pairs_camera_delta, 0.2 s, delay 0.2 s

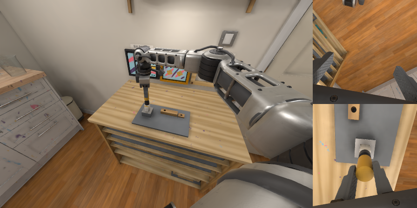R -57 -58 593, 0 76 65, 4 65 -76, 28. L -363 160 156, 0 76 65, -89 30 -34, 110. Base. Head -27 41. Camera 515, 0 -76 -65

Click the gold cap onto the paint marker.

R: position x=+0 y=+14 z=+12 grip=-28 | base forward=+0 left=+0 turn_left=+0.0
